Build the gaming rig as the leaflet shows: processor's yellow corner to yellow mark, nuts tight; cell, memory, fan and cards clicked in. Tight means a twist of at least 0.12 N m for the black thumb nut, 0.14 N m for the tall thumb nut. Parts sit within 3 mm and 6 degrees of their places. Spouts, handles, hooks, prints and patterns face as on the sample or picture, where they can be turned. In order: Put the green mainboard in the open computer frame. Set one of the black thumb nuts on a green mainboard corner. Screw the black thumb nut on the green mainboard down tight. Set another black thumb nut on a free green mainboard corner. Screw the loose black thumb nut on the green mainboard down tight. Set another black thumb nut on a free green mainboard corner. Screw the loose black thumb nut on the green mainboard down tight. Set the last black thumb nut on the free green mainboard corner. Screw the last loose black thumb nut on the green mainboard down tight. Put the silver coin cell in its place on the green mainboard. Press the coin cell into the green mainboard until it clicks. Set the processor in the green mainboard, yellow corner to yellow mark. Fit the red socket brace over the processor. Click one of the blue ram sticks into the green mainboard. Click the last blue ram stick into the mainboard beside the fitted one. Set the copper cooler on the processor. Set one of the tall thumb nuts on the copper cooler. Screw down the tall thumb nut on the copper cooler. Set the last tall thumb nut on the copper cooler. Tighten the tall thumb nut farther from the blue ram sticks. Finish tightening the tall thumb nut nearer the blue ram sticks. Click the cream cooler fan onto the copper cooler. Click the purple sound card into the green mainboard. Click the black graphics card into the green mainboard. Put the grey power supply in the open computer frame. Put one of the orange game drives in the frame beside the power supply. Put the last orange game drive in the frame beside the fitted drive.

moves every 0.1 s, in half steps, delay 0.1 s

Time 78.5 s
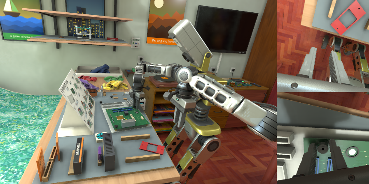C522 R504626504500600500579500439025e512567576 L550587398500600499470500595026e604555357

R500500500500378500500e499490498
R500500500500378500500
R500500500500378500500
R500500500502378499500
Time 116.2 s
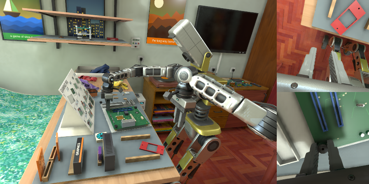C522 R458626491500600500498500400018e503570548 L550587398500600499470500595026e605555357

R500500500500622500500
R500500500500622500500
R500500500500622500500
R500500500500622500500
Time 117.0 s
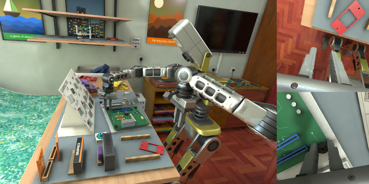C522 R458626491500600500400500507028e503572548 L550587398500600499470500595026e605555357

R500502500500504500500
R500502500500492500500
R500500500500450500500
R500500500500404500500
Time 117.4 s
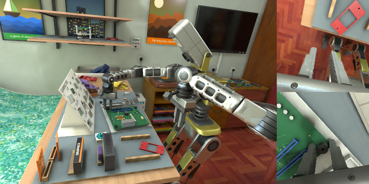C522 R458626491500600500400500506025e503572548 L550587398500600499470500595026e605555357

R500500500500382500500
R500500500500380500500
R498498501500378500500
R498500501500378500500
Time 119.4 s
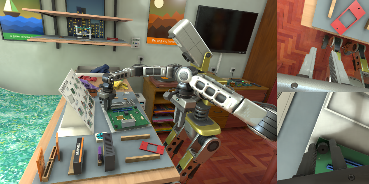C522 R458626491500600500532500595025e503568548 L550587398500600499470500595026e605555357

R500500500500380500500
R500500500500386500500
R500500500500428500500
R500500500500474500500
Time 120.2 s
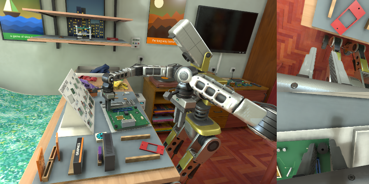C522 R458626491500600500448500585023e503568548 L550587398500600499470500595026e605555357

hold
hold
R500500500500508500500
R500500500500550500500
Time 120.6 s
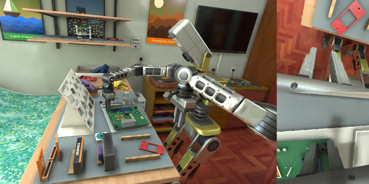C522 R458626491500600499449500586018e503568548 L550587398500600499470500595026e605555357

R500500500500594500500
R500500500500616500500
R500500500500622500500
R500500500500622500500
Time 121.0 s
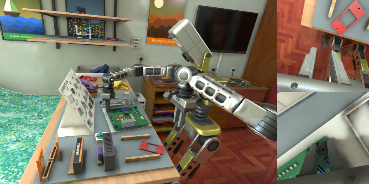C522 R458626491500600500525500597018e503569548 L550587398500600499470500595026e605555357

R500500500500622500500
R500500500500622500500
R500500500500622500500
R500500500500622500500
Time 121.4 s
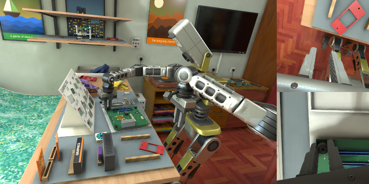C522 R458626491500600500591500541018e503569548 L550587398500600499470500595026e605555357

R500500500499622498500e500496500
R500500500499620498500
R500500500500620500500
R500500500500622500500
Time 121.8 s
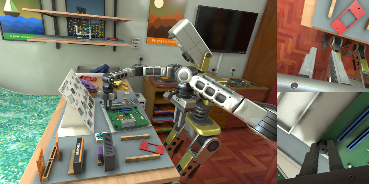C522 R458626491500600500589500455018e503569548 L550587398500600499470500595026e605555357

R500500500500622500500
R500500500500622500500
R500500500500622500500
R498500501500622500500
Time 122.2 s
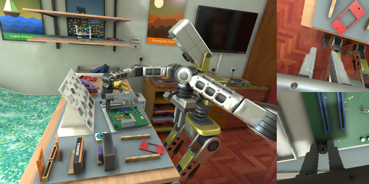C522 R458626491500600500520500402018e503570548 L550587398500600499470500595026e605555357

R498500501500622500500
R498500501500622500500
R498500501500622500500
R498500501500622500500
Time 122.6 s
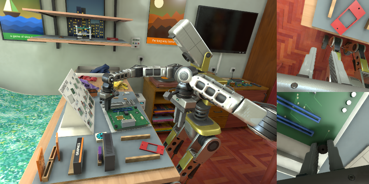C522 R458626491500600500436500423018e503571548 L550587398500600499470500595026e605555357

R498500501500622500500
R498500501500622500500
R498500501500614500510
R498500501500572500507
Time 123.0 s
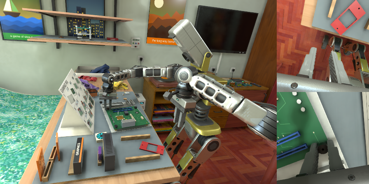C522 R458626491500600500400500500028e503572548 L550587398500600499470500595026e605555357

R500500500500526500500
R502500499500504500500
R502500499500492500500
R501500502500450500500
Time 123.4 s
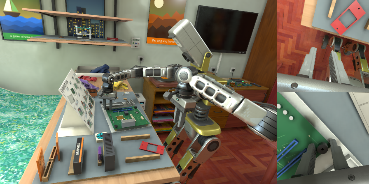C522 R458626491500600500400500510028e503572548 L550587398500600499470500595026e604555357

R501500502500404500500
R500500500500382500500
R499500498500380500500
R499500498500380500500
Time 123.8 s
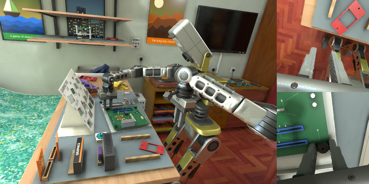C522 R458626491500600500422500437025e503571548 L550587398500600499470500595026e605555357

R500500500500378500500
R500500500500378500500
R500500500500378500500
R500500500498378501500
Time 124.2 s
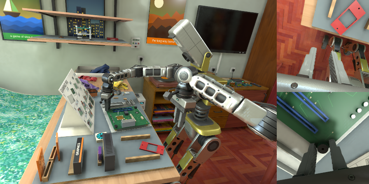C522 R458626491500600500501500400025e503570547 L550587398500600499470500595026e605555357

R500500500498378501500
R501500502500378500500
R500500500501378502500
R500500500500378500500
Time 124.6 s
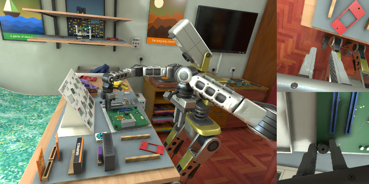C522 R458626491500600500579500439025e503570548 L550587398500600499470500595026e605555357

R500500500500378500500
R500500500500380500500
R500500500500380500500
R500500500500378500500
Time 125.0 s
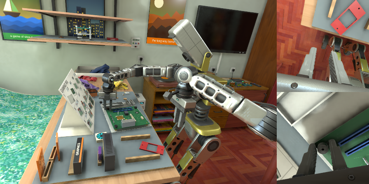C522 R458626492500600500597500523025e503569548 L550587398500600499470500595026e605555357

R500500500500378500500
R500500500500378500500
R500500500500378500500
R500500500500378500500
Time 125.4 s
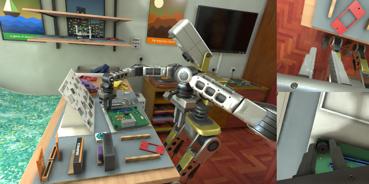C522 R458626491500600500543500590025e503569548 L550587398500600499470500595026e605555357

R500500500500378500500
R500500500500378500500
R500500500500388500500
R500500500500428500500
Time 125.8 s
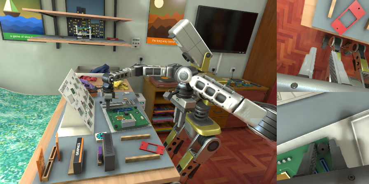C522 R458626491500600500452500588025e503568548 L550587398500600499470500595026e605555357

hold
hold
hold
R500500500500500500475
hold
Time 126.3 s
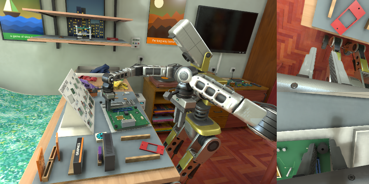C522 R458626491500600500448500585025e503568548 L550587398500600499470500595026e605555357

hold
hold
R500500500500526500500
R500500500500574500500
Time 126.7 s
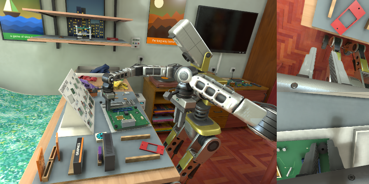C522 R458626491500600500454500589019e503568548 L550587398500600499470500595026e605555357

R500500500500610500500
R500500500500620500500
R500500500500622500500
R500500500500622500500
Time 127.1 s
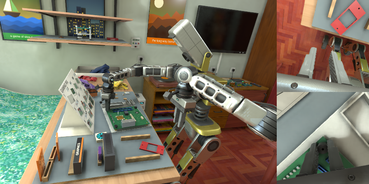C522 R458626491500600500535500594019e503569548 L550587398500600499470500595026e605555357

R500500500500622500500
R500500500500622500500
R500500500500622500500
R500500500500620500500e500496500
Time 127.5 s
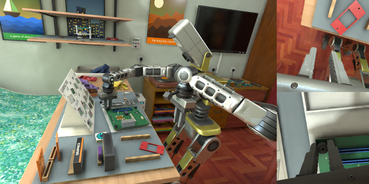C522 R458626491500600500595500531019e503569548 L550587398500600499470500595026e605555357

R500500500500620500500
R500500500500622500500
R500500500500622500500
R500500500500622500500
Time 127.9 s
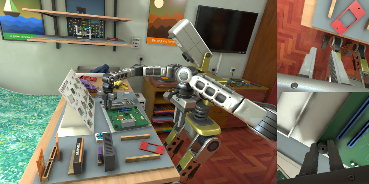C522 R458626491500600500584500445019e503569548 L550587398500600499470500595026e605555357

R500500500500622500500
R500500500498622501500
R500500500498622501500
R500500500500622500500
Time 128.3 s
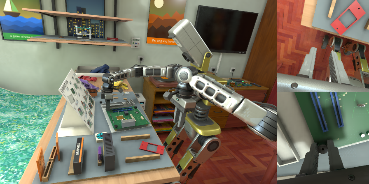C522 R458626491500600500509500400019e503570548 L550587398500600499470500595026e605555357

R500500500500622500500
R500500500500622500500
R500500500500622500500
R500500500500622500500
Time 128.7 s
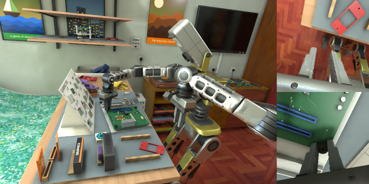C522 R458626491500600500428500431019e503571548 L550587398500600499470500595026e605555357

R500500500498622501500
R500500500498622501500
R500500500500594500510
R500500500500546500507
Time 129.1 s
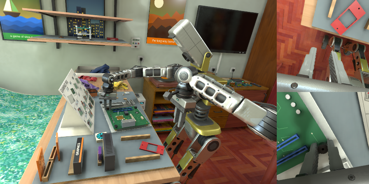C522 R458626491500600500400500506029e503572547 L550587398500600499470500595026e605555357

hold
hold
R500500500500474500500
R500500500500428500500
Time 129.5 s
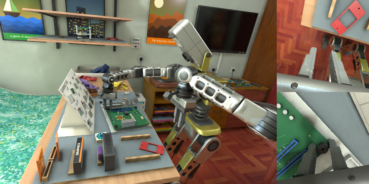C522 R458626491500600500400500505026e503572548 L550587398500600499470500595026e605555357

R500500500500396500500
R500500500500386500500
R500500500500384500500
R498500501500384500500
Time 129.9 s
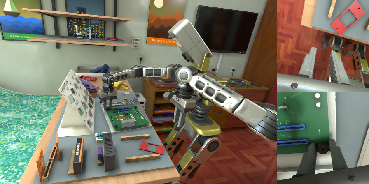C522 R458626491500600500427500431026e503571548 L550587398500600499470500595026e605555357

R498500501500384500500
R500500500500382500500
R502500499500382500500
R500498500500384500500
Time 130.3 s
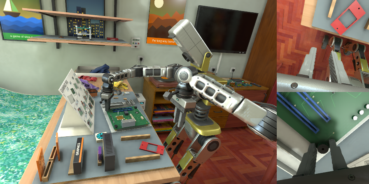C522 R458626491500600500505500400026e503570548 L550587398500600499470500595026e605555357

R500500500500384500500
R500500500500384500500
R500500500500384500500
R500500500500384500500
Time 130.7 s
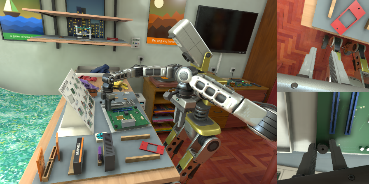C522 R458626491500600500579500438026e503570548 L550587398500600499470500595026e605555357

R500500500500382500500
R500500500500382500500
R500500500500410500500
R500500500500456500500
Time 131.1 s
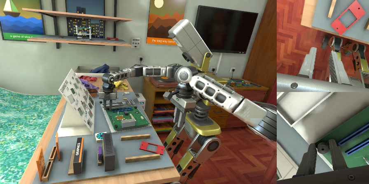C522 R458626491500600500599500513026e503569548 L550587398500600499470500595026e605555357

hold
hold
R500500500500500500474
hold
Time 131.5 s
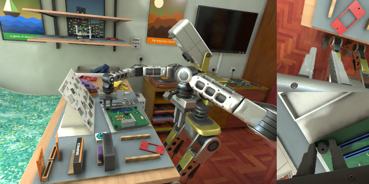C522 R458626491500600500598500518024e503569548 L550587398500600499470500595026e605555357

hold
hold
R500500500500508500500
R500500500500550500500
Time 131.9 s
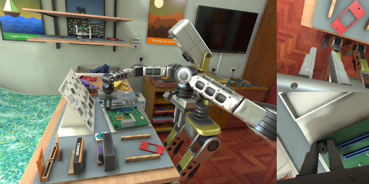C522 R458626491500600500599500516018e503569548 L550587398500600499470500595026e605555357

R500500500499594498500
R500500500500616500500
R500500500500622500500
R500500500500622500500
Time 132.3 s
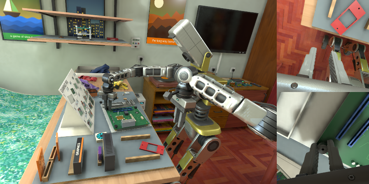C522 R458626491500600500582500442018e503570548 L550587398500600499470500595026e605555357

R500500500500622500500
R500500500500622500500e501498502
R500500500500622500500
R500500500500624500500
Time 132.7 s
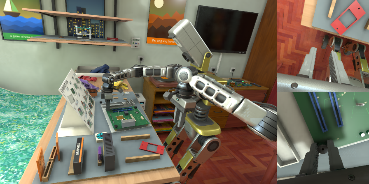C522 R458626491500600500507500400019e503570548 L550587398500600499470500595026e604555357

R498500501500624500500
R500500500500622500500
R500500500500622500500
R500500500500614500500
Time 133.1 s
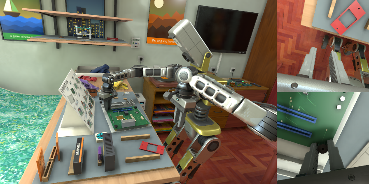C522 R458626491500600500427500432019e503571548 L550587398500600499470500595026e604555357

R500500500500596500500
R500500500500558500500
R500500500500524500500
R500500500500506500500
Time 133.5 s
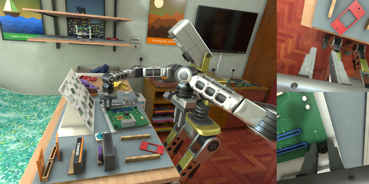C522 R458626491500600500404500471018e503571548 L550587398500600499470500595026e604555357

hold
R500500500500506500500
R500500500500536500500
R500500500500566500500
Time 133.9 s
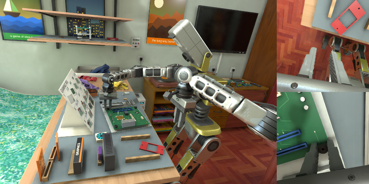C522 R458626491500600500402500481019e503571548 L550587398500600499470500595026e604555357

R500500500500572500500
R500500500500562500500
R500500500500542500500
R500500500500524500510
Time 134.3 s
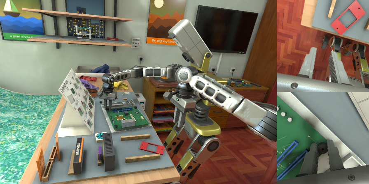C522 R458626491500600500403500523018e503572548 L550587398500600499470500595026e604555357

R500500500500512500507
hold
hold
hold
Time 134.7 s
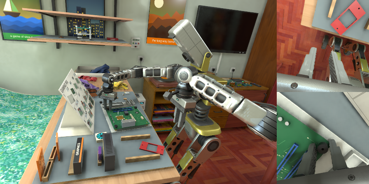C522 R458626491500600500404500528025e503572548 L550587398500600499470500595026e604555357

hold
R499480503500488500500
R496460506500472500500
R489458518500446500500
R483472530500424500510
